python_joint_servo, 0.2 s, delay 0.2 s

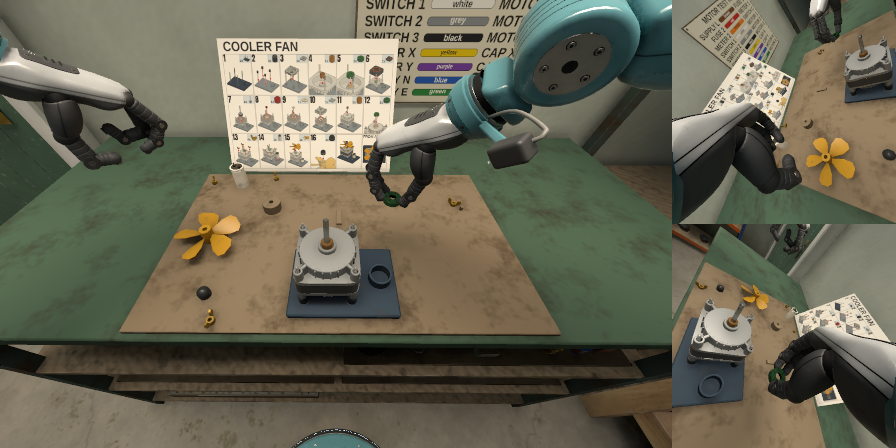R joints 145 41 -118 118 107 -43 17, 479 -87 155, 0 -1 -100, 58 82 -1, 19, tips 15 30 124, 24 64 125, 6 65 125. L joints 81 57 -27 108 91 -98 0, 499 284 202, 0 0 -100, -70 71 0, 13, tips 17 -27 106, 17 -67 107, 6 -43 75. Torso joints 189. Base. Head 0 48. Camera 199 0 399, 67 0 -74, 0 -100 0
right.servo_j([2.532, 0.721, -2.061, 2.063, 1.865, -0.744, 0.299])
right.gripper.move(0.019)
right.move_thumb(0.015, 0.030, 0.124)
right.move_index(0.024, 0.064, 0.125)
right.move_middle(0.006, 0.065, 0.125)
left.servo_j([1.410, 0.998, -0.470, 1.890, 1.596, -1.708, -0.006])
left.gripper.move(0.013)
left.move_thumb(0.017, -0.027, 0.106)
left.move_index(0.017, -0.067, 0.107)
left.move_middle(0.006, -0.043, 0.075)
torso.move(0.189)
base.move(0.000, 0.000, 0.000)
head.move(0.000, 0.838)

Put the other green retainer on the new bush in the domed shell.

right.servo_j([2.644, 0.508, -1.976, 2.117, 1.862, -0.722, 0.613])
right.gripper.move(0.004)
right.move_thumb(0.016, 0.043, 0.120)
right.move_index(0.023, 0.059, 0.124)
right.move_middle(0.006, 0.058, 0.123)
